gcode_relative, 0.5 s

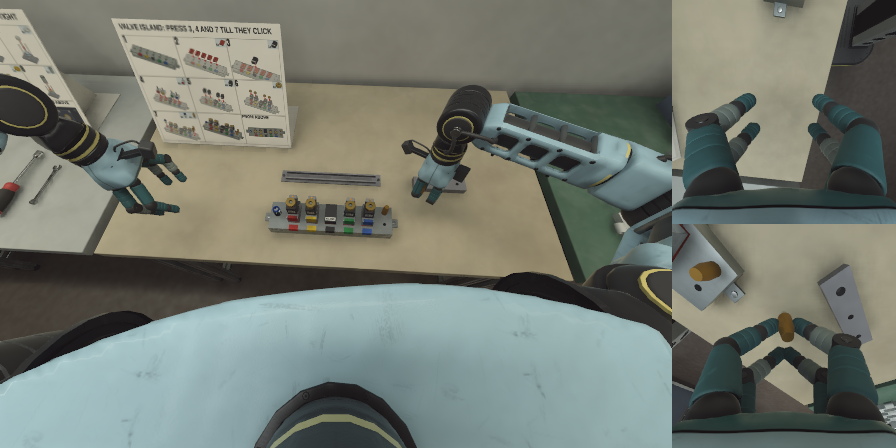R 377 -259 90, -8 -9 -99, 72 -70 1, 10, tips 19 -11 130, 19 15 130, -19 5 130, -19 -5 130. L 388 321 166, 0 -22 -98, -100 2 0, 58, tips 19 37 131, 19 -37 131, -19 -36 131, -19 37 131. Base. Camera 111 -5 572, 39 -4 -92, -9 -100 0

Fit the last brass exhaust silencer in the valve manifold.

T1 G91 G1 X-42.7 Y66.5 Z-14.1 A0.2 B0.1 C-6.8 S0.0
T2 G91 G1 X0.0 Y0.7 Z-0.2 A0.0 B0.0 C0.0 S58.1
